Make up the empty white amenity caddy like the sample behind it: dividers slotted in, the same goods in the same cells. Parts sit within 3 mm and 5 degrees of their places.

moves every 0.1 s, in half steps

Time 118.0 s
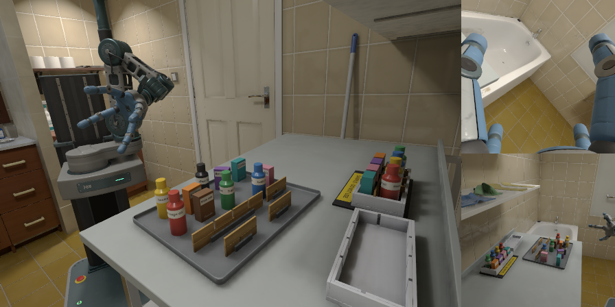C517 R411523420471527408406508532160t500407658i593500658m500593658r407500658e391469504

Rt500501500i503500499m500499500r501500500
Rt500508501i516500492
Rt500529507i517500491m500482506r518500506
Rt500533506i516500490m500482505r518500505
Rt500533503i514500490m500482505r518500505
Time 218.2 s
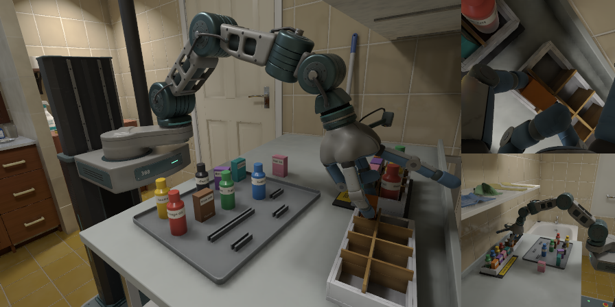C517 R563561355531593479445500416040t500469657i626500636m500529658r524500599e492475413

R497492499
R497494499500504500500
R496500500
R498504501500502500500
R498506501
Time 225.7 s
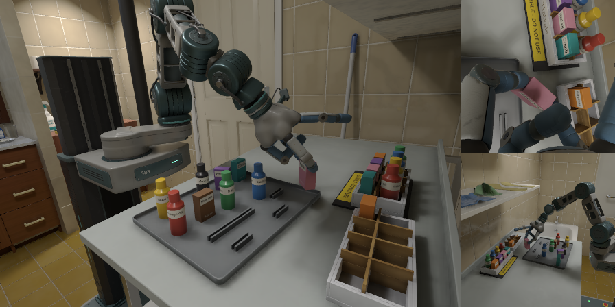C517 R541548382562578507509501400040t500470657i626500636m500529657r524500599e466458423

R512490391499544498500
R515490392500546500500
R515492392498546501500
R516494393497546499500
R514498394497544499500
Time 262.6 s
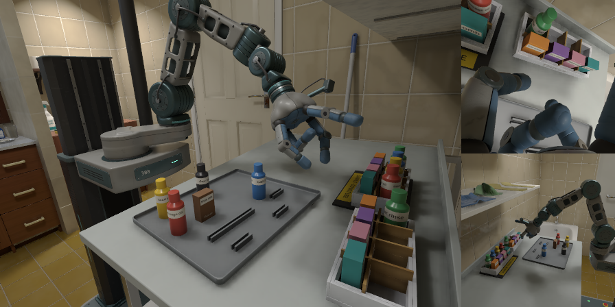C517 R540544375529578444412499452033t500474657i626500636m500527657r524500599e475453443

R416506569503504501500
R418506568
R418508568503504501500
R419508567
R433510556
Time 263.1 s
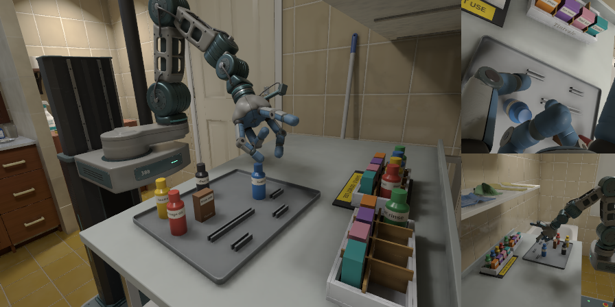C517 R519545394529578445411500454033t500474657i626500636m500527657r524500599e457448458

R450512541501502502500e465500538
R473508521
hold
hold
R502502499
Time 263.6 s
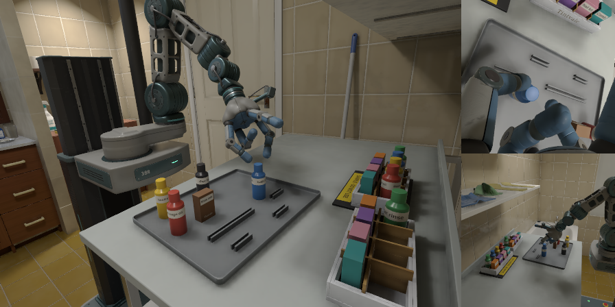C517 R514547397528579445411500455033t500474657i626500636m500527657r524500599e453448463

R500504500
R500518500
R502534499
R502534499e525510494
R500526500e518510498
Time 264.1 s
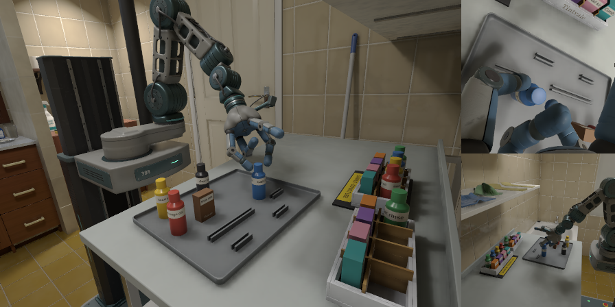C517 R514552397527579445411500455033t500474657i626500636m500527657r524500599e457449462

hold
R500504500
hold
hold
Rt500506500m500493501
hold
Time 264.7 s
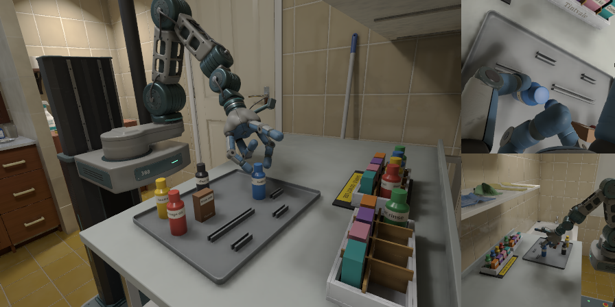C517 R514554398528579445411500455031t500475657i626500636m500526658r524500599e458450461

Rm500492500
hold
hold
Rm500497499
Rt500501500m500496498
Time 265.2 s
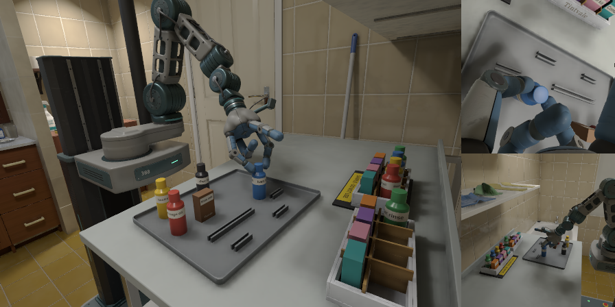C517 R514554398528579445411500455020t500479658i626500636m500519658r524500599e458450461

Rt500502500m500495498
Rm500494497
Rt500503499
hold
hold
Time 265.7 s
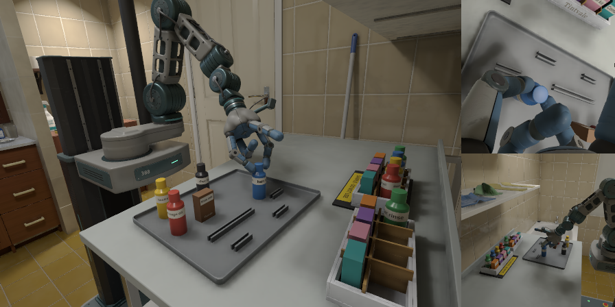C517 R514554398528579445411500455019t500480658i626500636m500518657r524500599e458450461

R505484492500498500500
R514468482500494500500
R533462458500484500500
R550464436500474500500
R562468421502468499500
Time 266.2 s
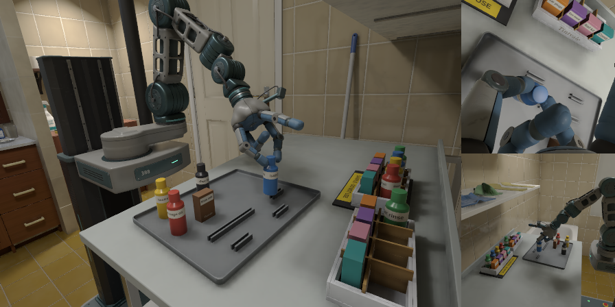C517 R522546388535579449418500443019t500480658i626500636m500518657r524500599e457449458

R564470417501466497500
R566472416501466497500
R566472416499466498500
R566472416499466498500
R566472416501466497500
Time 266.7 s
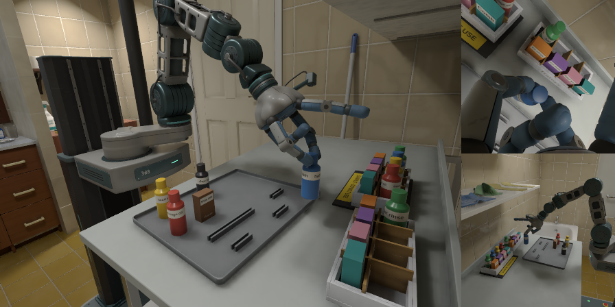C517 R540539366549579462439500421019t500480658i626500636m500518657r524500599e465451439

R565472415502466499500
R565472415502466499500
R566474416501466497500e535538398
R567478418501466497500
R563498423501468497500
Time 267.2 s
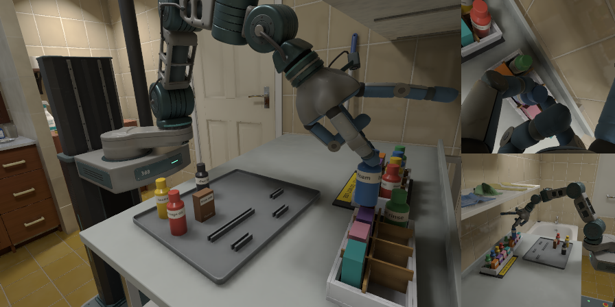C517 R556533346557579478463501407019t500480658i626500636m500518657r524500599e475459412

R555522430501472497500
R535544457501482497500
R515550486
R502534503
hold
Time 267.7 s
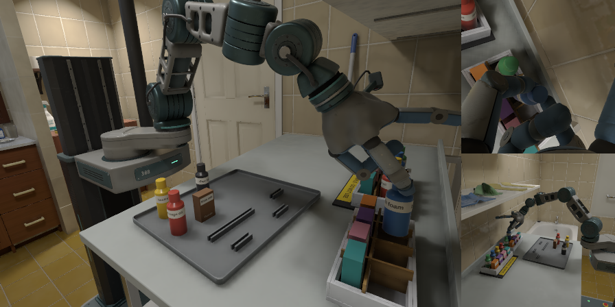C517 R563542337560579486476501403019t500480658i626500636m500518657r524500599e480468396

hold
R501500502
hold
hold
R500510500504500500500
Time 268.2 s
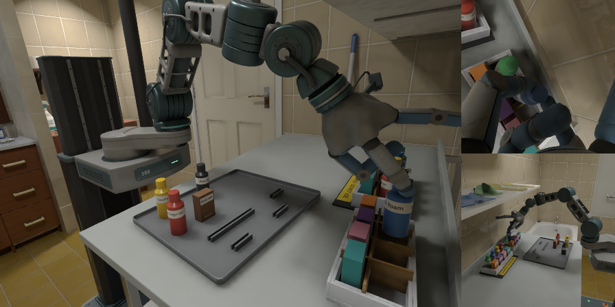C517 R563542337560579486476502403019t500480658i626500636m500518657r524500599e480468396

R500524500506500499500
R502540499
R500548500
R500542500
R497530499
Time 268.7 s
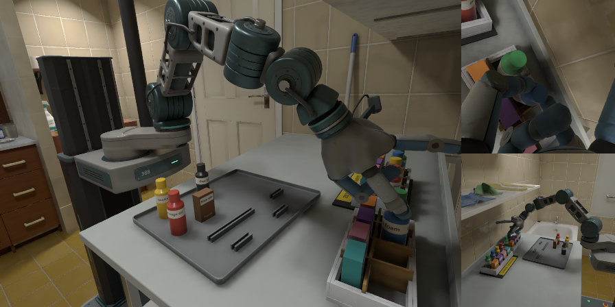C517 R563552337561579488476504403019t500480658i626500636m500518657r524500599e481472393

R497516499
hold
hold
Rt500489500m500507499
Rt500488498
Rt500488498m500507499
